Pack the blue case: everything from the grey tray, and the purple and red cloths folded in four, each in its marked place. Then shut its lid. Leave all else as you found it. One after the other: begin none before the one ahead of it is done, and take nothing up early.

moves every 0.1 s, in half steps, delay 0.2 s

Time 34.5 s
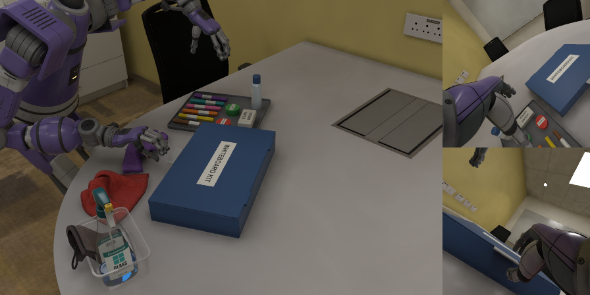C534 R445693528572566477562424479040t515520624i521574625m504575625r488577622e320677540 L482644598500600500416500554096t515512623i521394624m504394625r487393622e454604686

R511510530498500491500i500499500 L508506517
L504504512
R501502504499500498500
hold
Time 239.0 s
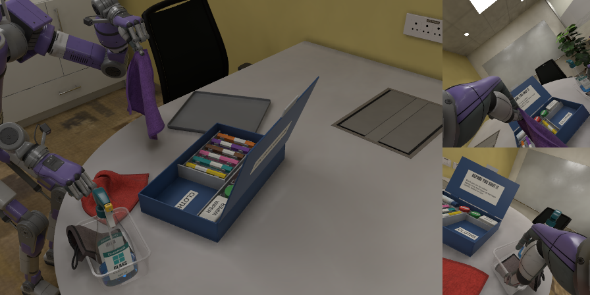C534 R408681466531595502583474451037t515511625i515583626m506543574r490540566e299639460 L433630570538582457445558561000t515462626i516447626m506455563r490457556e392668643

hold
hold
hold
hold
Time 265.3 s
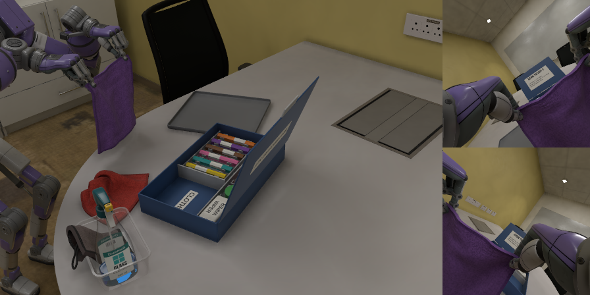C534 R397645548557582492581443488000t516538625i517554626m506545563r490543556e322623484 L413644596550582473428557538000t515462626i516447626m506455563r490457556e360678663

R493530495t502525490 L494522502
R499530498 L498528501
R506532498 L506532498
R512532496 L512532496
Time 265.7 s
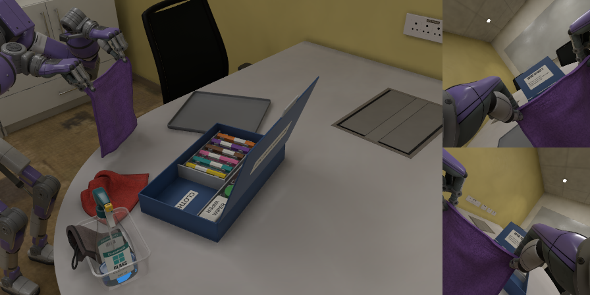C534 R396648547557582492581443488000t516538625i517554626m506545563r490543556e321626483 L412647596550582473427557538000t515462626i516447626m506455563r490457556e358680664

R519532492 L519530492
R524530491e501510502 L524528491
R531530488 L532532489
R537532488 L537536488
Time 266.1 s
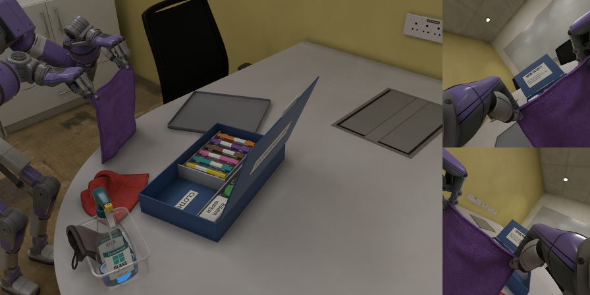C534 R398655547557582492581443488000t516538625i517554626m506545563r490543556e322630483 L414653595550582473427557538000t515462626i516447626m506455563r490457556e354683665

R541540487 L542540485
R543542486 L544540485
R544544485 L544542485
R546544484e510518510 L544544485
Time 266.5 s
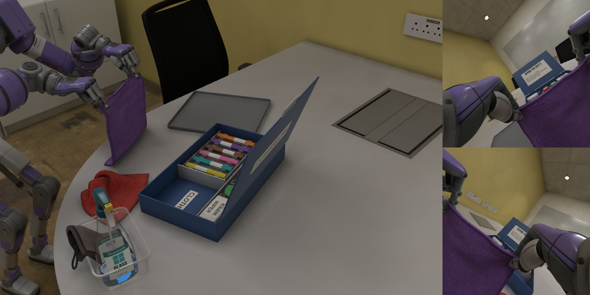C534 R406662544557582492581443488000t516538625i517554626m506545563r490543556e322634484 L422661593550582473427557538000t515462626i516447626m506455563r490457556e352686663

R549544484 L547544485
R547542485 L549542484
R544540485 L546538484
R542536485 L543536486
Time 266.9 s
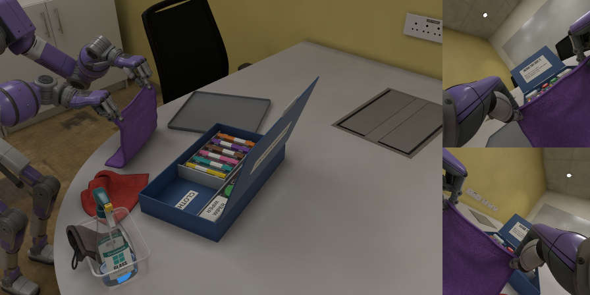C534 R416671541557582492581443488000t516538625i517554626m506545563r490543556e325638486 L432670590550582473427557538000t515462626i516447626m506455563r490457556e352688660

R538530487 L537532488
R532524489e510508512 L532526489
R525518490e508504509 L527516492
R519512492e505504506 L521510494
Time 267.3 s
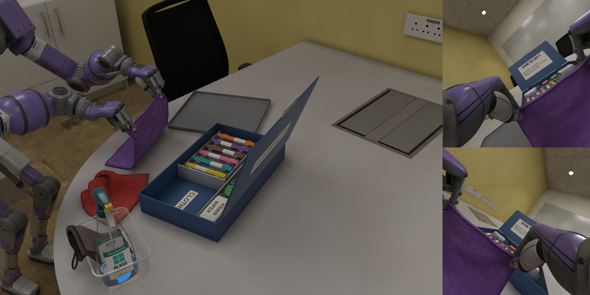C534 R425679538556582492581443488000t516538625i517554626m506545563r490543556e327643489 L441678587550582473427557538000t515462626i516447626m506455563r490457556e353688656

R512508496e503504503 L512508496
R509502498e501502502 L507504497
Re501498502
hold
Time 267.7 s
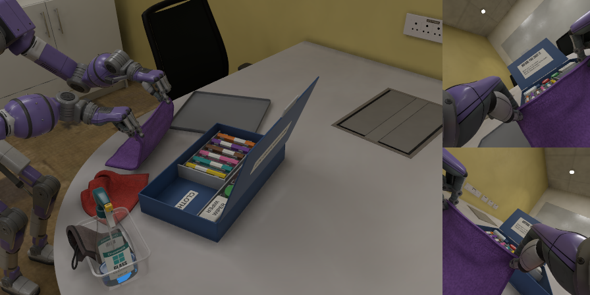C534 R429682536557582492581443488000t516538625i517554626m506545563r490543556e328643490 L445680586550582473427557538000t515462626i516447626m506455563r490457556e354688654

hold
hold
hold
hold
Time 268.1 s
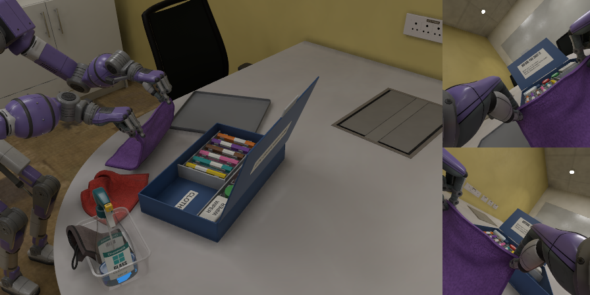C534 R430682536557582492581443488000t516538625i517554626m506545563r490543556e329643491 L446681585551582473427557538000t515462626i516447626m506455563r490457556e354687654

R494500502 L493500503
R484502505500502500500 L484502505500498500500
R472506510500502497500 L470508511499498498500
R462510513499502496500 L460512514499498496500
R451518516498502494500 L450518517497498493500
R447524517498504491500e485522491 L445526518495498491500
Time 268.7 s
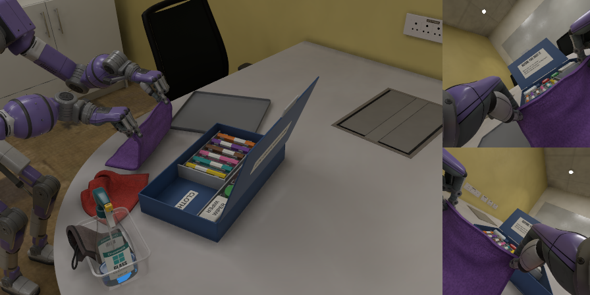C534 R427683538557582492581442488000t516538625i517554626m506545563r490543556e328644490 L442681586551582473427558538000t515462626i516447626m506455563r490457556e352689655

R443532518498504488500 L441536519495498491500
R443538518497502487500 L442540521494496489500
R445546518497502487500 L445546518494498487500
R450552517497502487500 L448554516494498487500
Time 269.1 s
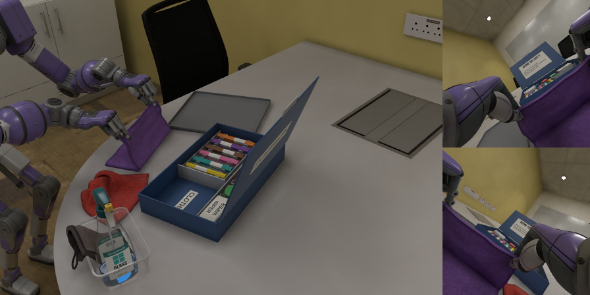C534 R416687541562578489577437487000t516538625i517554626m506545563r490543556e324650488 L431686590556578472430563535000t515461626i516447626m506455563r490457556e339696660

R457556517497502487500e486548511 L454556516494498487500
R464550513499502486500e490540513 L463552512493498488500
R472546510497502487500 L472548510494498489500
R479540506497502490500 L479542506495496491500
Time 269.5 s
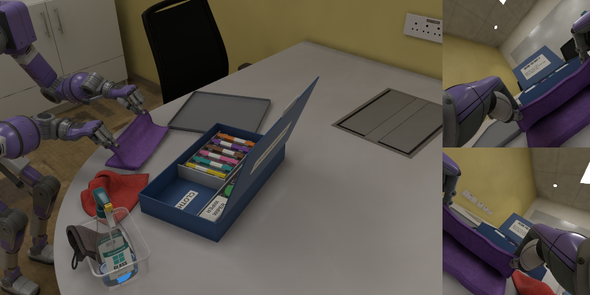C534 R405697544569571487570430487000t516538625i517554626m506545563r490543556e320660489 L421696594564571470436571531000t515461626i516447626m506455563r490457556e320703662

R488530504499504493500 L487532506497496493500
R494520502499502496500 L493524503
R498510501 L496512501
R500504500499500498500
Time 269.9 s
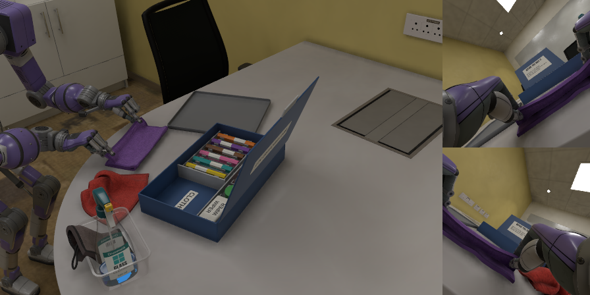C534 R401705546574565485564424487000t516538625i517554626m506545563r490543556e318667492 L416705595569565469441576527000t515461626i516447626m506455563r490457556e308705658

hold
hold
hold
hold
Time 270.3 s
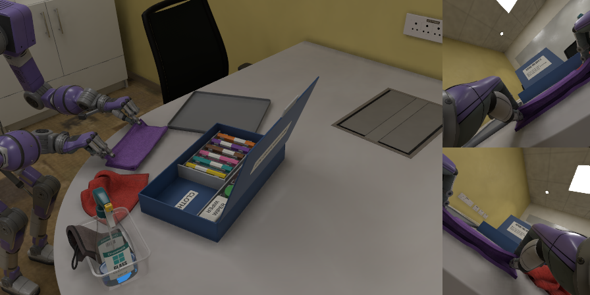C534 R401706546575564484563423487000t516538625i517554626m506545563r490543556e318668493 L415706595570565469441576526000t515461626i516447626m506455563r490457556e306706658

hold
R502500499
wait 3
R502498499t502522491i504477490m500500501r500500501 L502498499t502476490i504522490m500500501r500500501
R503496497t501514495i502486494m500499505r500498504 L504496499t501484494i502514495m500501505r500501504
R504494499t500500499i500501499m500498510r500497507 L506494498t500500498i500499499m500502508r500500507
R503494500t500493500i499507499m500500508r500499506 Lt500507499i499491500m500500506r500502509
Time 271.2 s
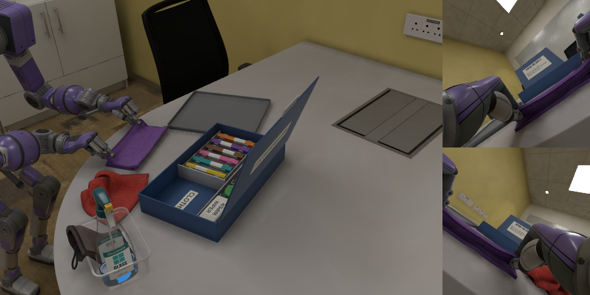C534 R401706546575564484563423487000t515539625i516555626m506545563r490543556e318668492 L416706595570565469441576526000t515461626i516446626m506455563r490457556e306706658

R498496501t500491500i499507499m500500506r500499506 L497498500t500507499i499490499m500500506
R494500502t500491500i499507499r500500504 L491498502t501508499i499490498m500500505
R485500504t500497500i500503500 L487498506t500503500i499496500
R478498508m500500501e497500500 L481498508i500500501
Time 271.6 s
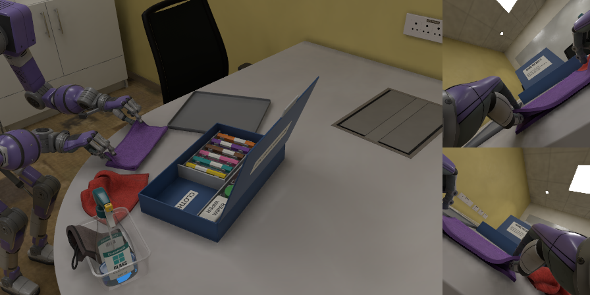C534 R401705545575564484563423487005t515533624i516561625m506544573r490540564e318668492 L416705595570565469441576526005t515467624i516439625m506456572r490460566e307706658

R466496512i500499500e496500498 L466496512t500499500
R460494514t500501500 L459494513t500499500i500502500
R469498509 L469496509
L490498503499500498500
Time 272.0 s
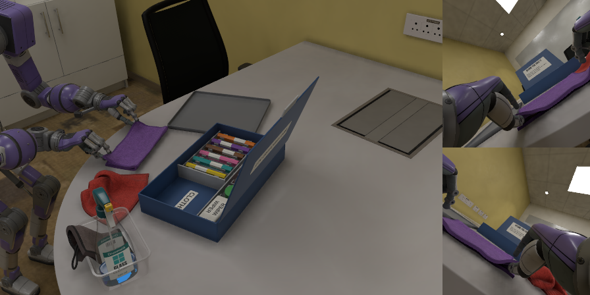C534 R396705547575564484563423487007t515531624i516562625m506544574r490540566e317668492 L410705597569565469441576526007t515469624i515437626m506457574r490460566e303705659

R500500500 L500500500
hold
Lt500501500i500499500
R499498498501498502500 L502498499506506501500
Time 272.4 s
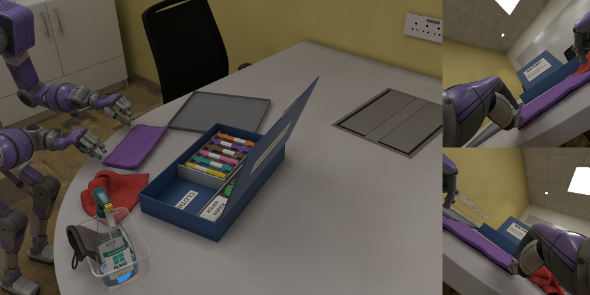C534 R393704548575564484563423487007t515531624i516562625m506544574r490540566e316669491 L408704598570564468441577526006t515469624i515438626m506457574r490460566e299705660

R498494494501496502500t500499500i500501500 L504494499510512500500t500502500i500498500
R495492491500494503500 L510490500516518500500
R491490489500490503500 L513486500518524501500t500502500i499497500
R492488486500488503500t500499500 L513484500521528501500t500502500
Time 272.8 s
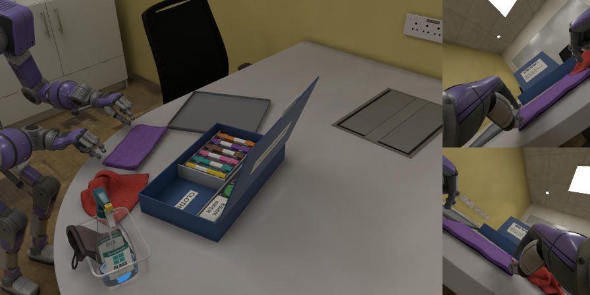C534 R393704547575565486564424488007t515531624i516562625m506544574r490540566e315668490 L408704598568566468443575533008t515470624i515437626m506457575r490460566e302703664

R492486486500488503500t500499500i499501500 L513484500521528501500t500502500
R492488486499490506500 L513486500521526501500t500503500i500497500
R492488486499490506500t500499500i499502500 L513486500521528501500t500502500
R493488488500490503500t500499500 L512486498521528504500t500503500i500496500
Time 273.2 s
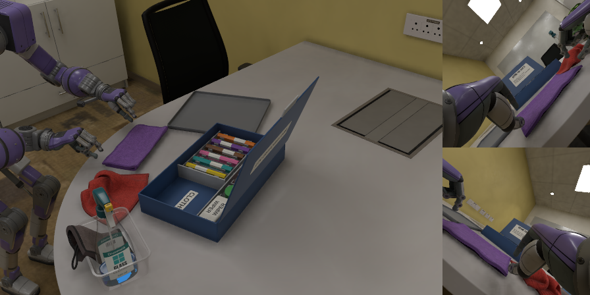C534 R391701545574567491566425493009t515530624i515563625m506544574r490540566e312664485 L411701597562571466451569554012t515472624i515435626m506457575r490460566e318693681

R491488489500488503500t500499500i500502500e482472478 L512486498520526502500i500498500
R492488486501488504500t500499500e481468477 L512484498521528501500t501503500i500497500
R492488486501490504500t500499500 L510486500521528501500
R492488486501490504500t500499500 L512486503521526501500t500503500i500496500
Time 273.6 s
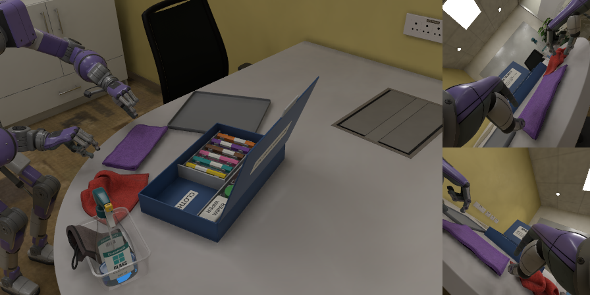C534 R389699543573569497569427499011t515529624i515565625m506544574r490540566e308659480 L413698597554577466463559572016t515475624i515431626m506457575r490460566e335675692

R492488486500490503500t500498500i500501500 L514488502522526502500i500498500
R492488486500488503500 L517492499521526504500t500503500i500497500e551424493
R493488488500488503500i500502500 L517496496520526502500e542450485
R493488488501490504500 L518502491520528502500
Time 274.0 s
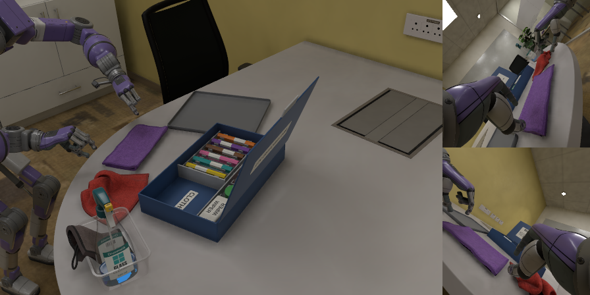C534 R387696540571571502570429504012t515527624i515566625m506544574r490540566e303653476 L416696598548582469477545586021t515478624i515428626m506457575r490460566e348655696

R490488488501490504500t501499500 L518506488521530501500t500501500
R492488486500490503500t500499500 L518506488521528501500
R492488486498488504500i499501500 L520506489521528501500t500501500i500499500
R493488488499488506500t500499500i500501500 L521506491521528501500
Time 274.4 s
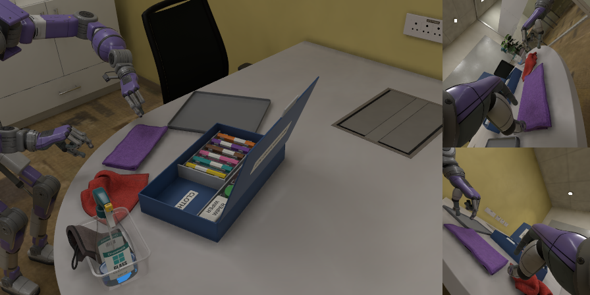C534 R385694538568573508572431509014t515526624i515567625m506544574r490540566e298649472 L420696596541587473495532595023t515480624i515427626m506457575r490460566e357647691

R493488488501490504500t500499500i500502500 L521508488521528501500t500501500
R493488488501490504500 L521508488521526501500
R492486486500490503500t500498500 L521510491521526501500t500501500i500499500
R492486486500488503500t500499500 L519520492521524501500
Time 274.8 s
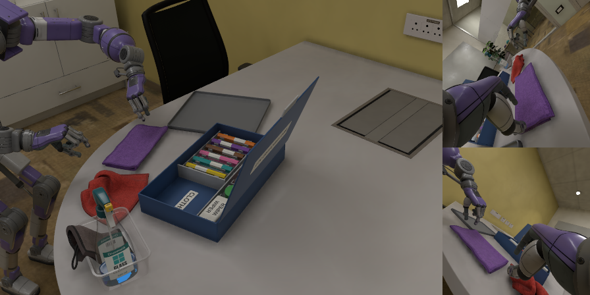C534 R384692535565575512573433515016t515525624i515568625m506544574r490540566e292645470 L424698594535591479514518597024t515481624i515426626m506457575r490460566e363649684

R493488488500490503500t500499500 L517532492518522501500
R494490489500492503500 L512540493513514500500
R495494494500494503500 L504538499
R497498497501496502500 L498524501
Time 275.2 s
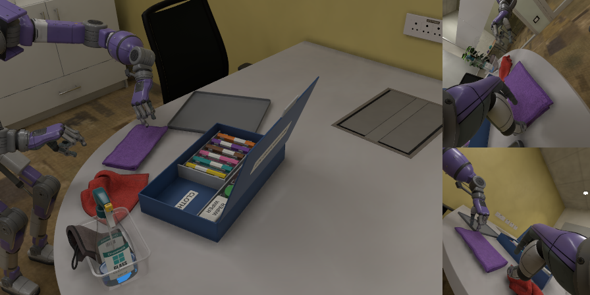C534 R382689533563576517573435521017t515524624i515569625m506544574r490540566e287641468 L427703593532594485530505595025t515481624i515425626m506457575r490460566e370651674

L500508500
hold
R500500500
hold
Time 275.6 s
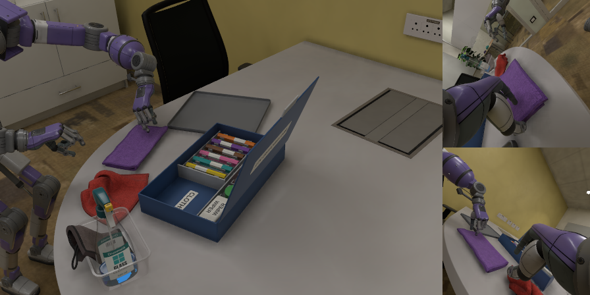C534 R381688532562577519573436522017t515524624i515569625m506544574r490540566e285640468 L428707593532594486531503595026t515481624i515425626m506457575r490460566e370653671

L501502502
L503504500
L502506499
L502504499
L500504500
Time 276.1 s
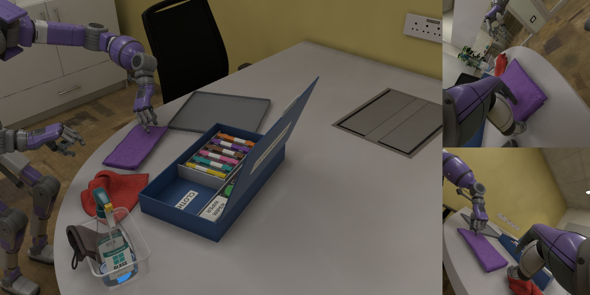C534 R381688532562577519573436522017t515524624i515569625m506544574r490540566e285640468 L428708593532594487531503595026t515481624i515425626m506457575r490460566e370653671

hold
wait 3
L502502499
L502504499
L502506499
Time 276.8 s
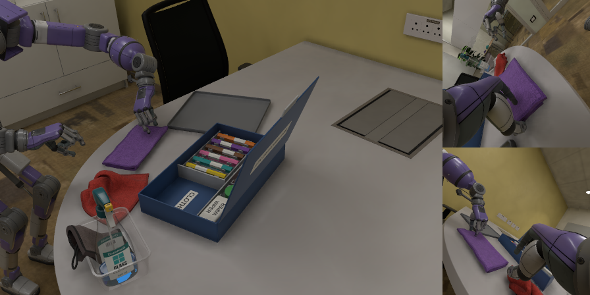C534 R381688532562577519573436522017t515524624i515569625m506544574r490540566e285640468 L428708593532594487531503595026t515481624i515425626m506457575r490460566e370653671

L502506499
L502506499
Li499500500
hold
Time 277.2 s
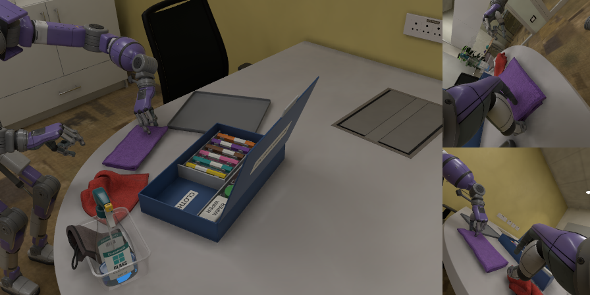C534 R381688532562577519573436522017t515524624i515569625m506544574r490540566e285640468 L428709592532594486531503595025t515481624i515425626m506457575r490460566e370654670

L503504500
hold
hold
L500504500
Li501500500
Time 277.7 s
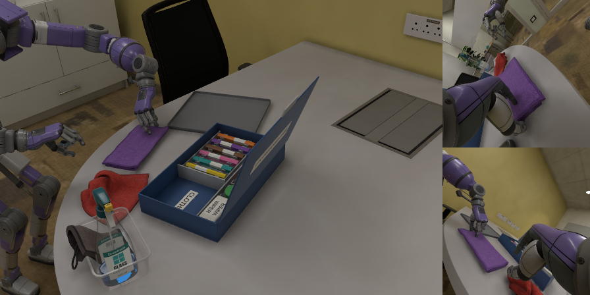C534 R381688532562577519573436522017t515524624i515569625m506544574r490540566e285640468 L429709592532594486531504595025t515481624i514425625m506457575r490460566e370654670

hold
L501504502
L501506502498500501500
L500508503493500503500
L500508503493500503500
hold
L500506500498502501500
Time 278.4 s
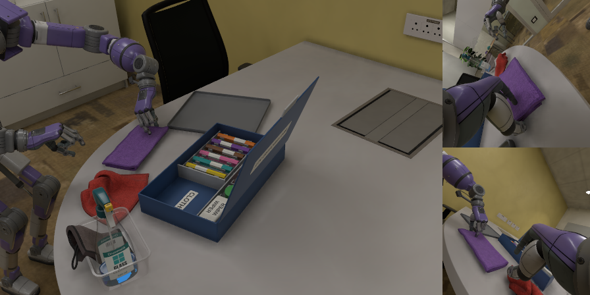C534 R381688532562577519573436522017t515524624i515569625m506544574r490540566e285640468 L429710592531594484530507595025t515481624i515425625m506457575r490460566e370655670

hold
Lt501498500i500503500
L500508497t501488498i501511498m500500498r500500498
L499508496t502481496i502519496m500500497r500500497
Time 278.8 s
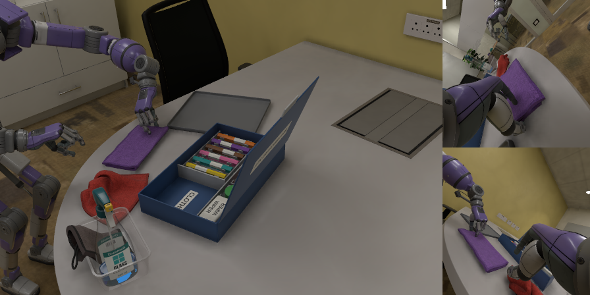C534 R381688532562577519573436522017t515524624i515569625m506544574r490540566e285640468 L429710592530594481531509595025t514481624i515425625m506457575r490460566e370655670

L499506496t503473492i503526492m500500497r500500497
L497504497t503477493i503523493m500500497r500500497
L497504497i502515495m500500497r500500497
L499506496t501487496i502513496m500500497
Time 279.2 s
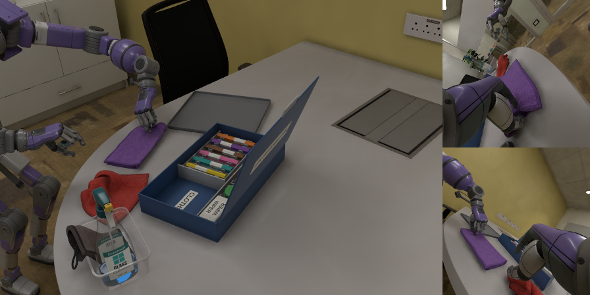C534 R381688532562577519573436522017t515524624i515569625m506544574r490540566e285640468 L428710591530594481531509595001t516464621i516441622m506457572r490460563e370656670

L499506496t501489497i502510497m500500497r500500497
L499506496m500500497
L499506496t500493499i501507498m500500497r500499497
L498506494i501508498m500500497
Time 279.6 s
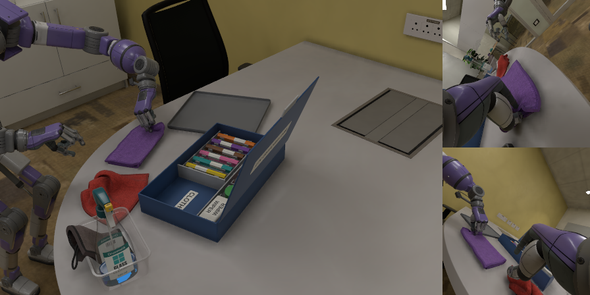C534 R381688532562576519573436522017t515524624i515569625m506544574r490540566e285640468 L428710591530593481531509595000t516461621i517444622m506457568r490460560e370656670

L498506494r500499498
L496506495t502485495i503515494m500499498r500499499
L496508495t502483494i503517493r500499499
L496508495t502480492i503520491m500499499r500499499
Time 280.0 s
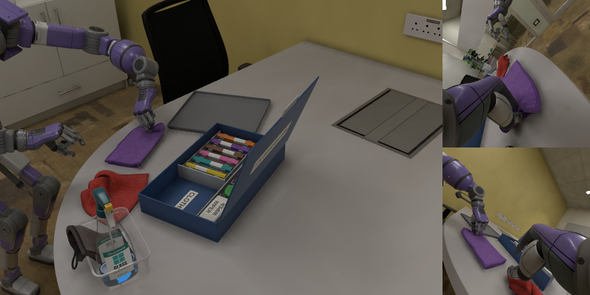C534 R381688532562577519573436522017t515524624i515569625m506544574r490540566e285640468 L428710590530593481531509595000t516461622i516444623m507457565r490459557e370656669

L496506495t502479491i504521490m500499499
L496508495i503522490
L497508497
Lt502479491i504522490
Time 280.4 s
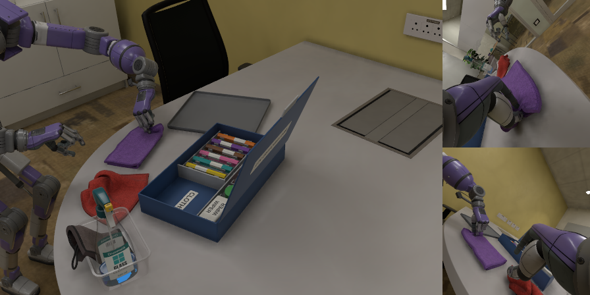C534 R381688532562577519573436522017t515524624i515569625m506544574r490540566e285640468 L428709589530593481531509595000t517461622i518444624m507455563r490457556e370656669

Lt502478490i503523489
hold
Lt502477490
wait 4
L500504500
L500500500
L499492498
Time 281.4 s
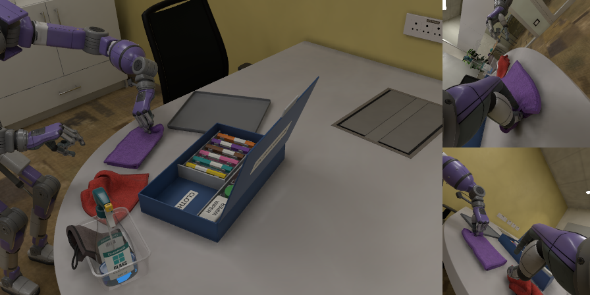C534 R381688532562577519573436522017t515524624i515569625m506544574r490540566e285640468 L427710588530593481531509595000t516461623i516445624m507455563r490457556e370656669

L499484496
L497474493t502480492i504520491
L497468490t501488496i502513495
L496464485t501491497i502509497
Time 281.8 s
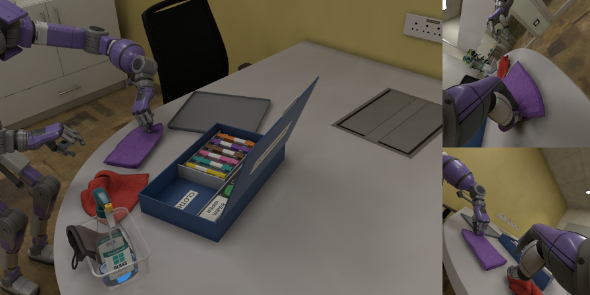C534 R381688532562577519573436522017t515524624i515569625m506544574r490540566e285640468 L427708588530594481531509595000t516461623i516445624m507455563r490457556e371655669

L495464481i502510497
L492466478
L491470476
L492476478
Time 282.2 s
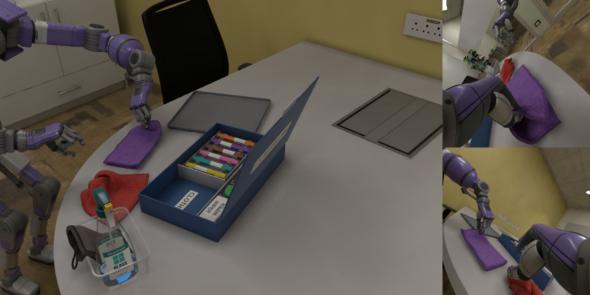C534 R381688532562577519573436522017t515524624i515569625m506544574r490540566e285640468 L426701585530594481531509595000t516461623i517444625m507455563r490457556e372653669

L495484484i501510496
L497492490
hold
L500500500
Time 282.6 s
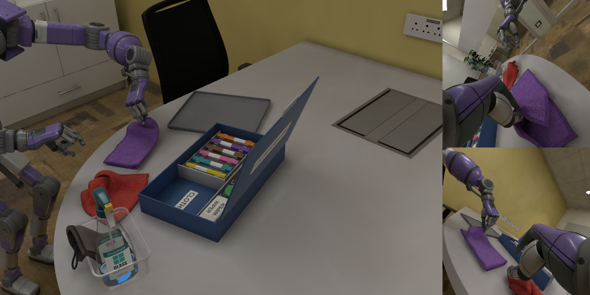C534 R381688532562577519573436522017t515524624i515569625m506544574r490540566e285640468 L425696581530594481531509595000t516462623i517445625m507455563r490457556e373651667

hold
L501502502t501487496i502512496
L502506506t501485494i503515494
L504512512t501484494
L506520521i502516494
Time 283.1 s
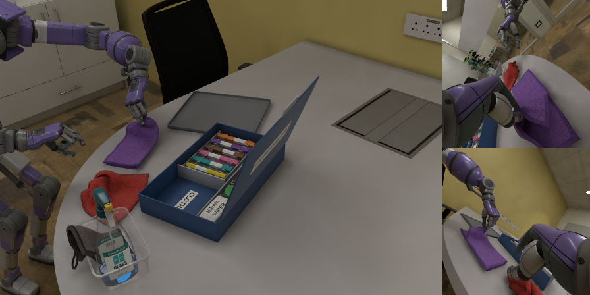C534 R381688532562577519573436522017t515524624i515569625m506544574r490540566e285640468 L425696580530594481531509595000t516462624i516445625m507455563r490457556e373651667

L509528524i502516493e493504511
L508532522
L505534519t501483494
L504536515
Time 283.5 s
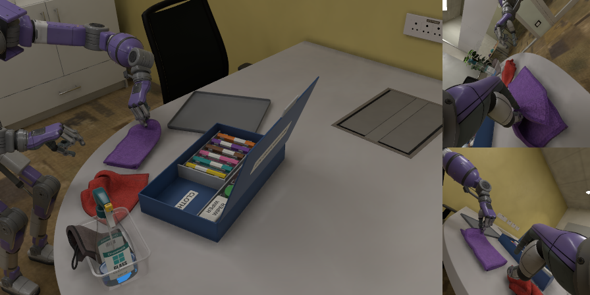C534 R381688532562577519573436522017t515524624i515569625m506544574r490540566e285640468 L426700585530594481531509595000t516462624i516445625m507455563r490457556e372652668

L504530512
L502526506
L501520504
L503514507t501489496i502511496m500500502r500501502
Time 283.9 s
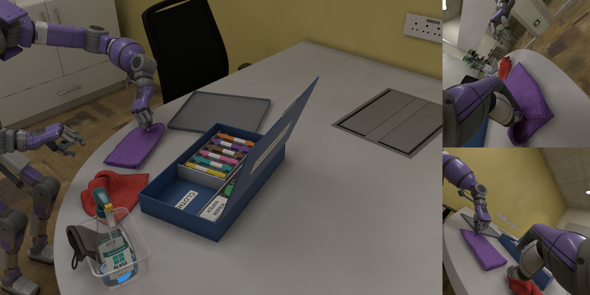C534 R381688532562577519573436522017t515524624i515569625m506544574r490540566e285640468 L427707588530594481531509595000t516461624i516445625m507455563r490457556e371655669

L504506512t500498499i500502499m500501507r500502506
L504502515t499510501i499491501m500503508r500503507
L504502515t499505501i499496501m500501508r500502507
L506502513t500510500i499490500r500500505
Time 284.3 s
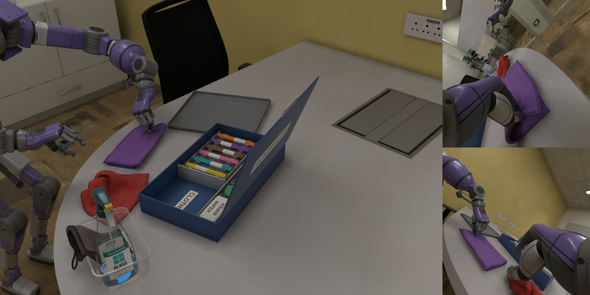C534 R381688532562577519573436522017t515524624i515569625m506544574r490540566e285640468 L428709589530594481531509595000t516462624i516444625m507456567r490459560e370656669

L504502512t500504500i499495500m500499503
L503502510t500511500i499489500
L503500510t500516500i499485500
L504496512t500519500i500482499
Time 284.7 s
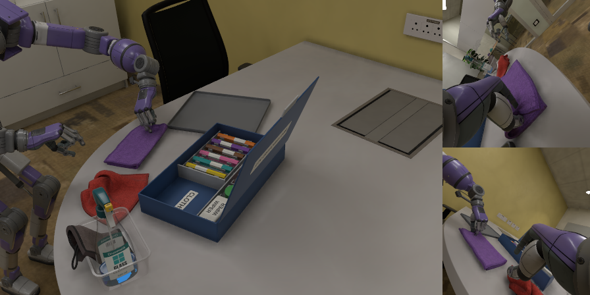C534 R381688532562577519573436522017t515524624i515569625m506544574r490540566e285640468 L428709592530594481531509595009t515469624i515435625m507456573r490460566e370656670

L504490515t500509500i500492500
L506480521496498501500t500504500i500497500
L508474527491498502500t500496500i500502500
L507474531486496501500t500496500i500504500
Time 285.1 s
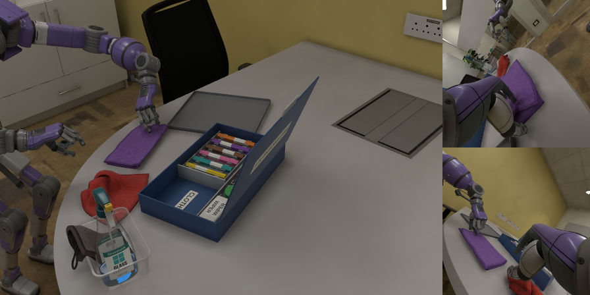C534 R381688532562577519573436522017t515524624i515569625m506544574r490540566e285640468 L429708595530594481531509595033t515486624i515420625m507456574r490460566e369655671

L503480529481496502500t500495500i500505500
L502484524483498504500t500500501i500501500
L502488519487498503500t501490499i501509499m500500499r500500499
Lt500499500i500502500m500500501r500501500
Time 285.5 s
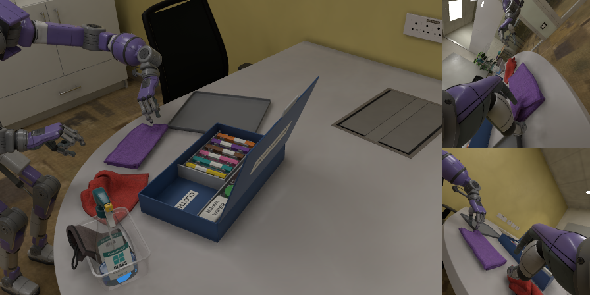C534 R381688532562577519573436522017t515524624i515569625m506544574r490540566e285640468 L430703600529591472528520594026t515481624i515424625m507456574r490460566e366655676

Lt501490498i501510499m500500499r500500499
Lt500504501i500497501m499500501r500500501
hold
Lt499505501m500500501
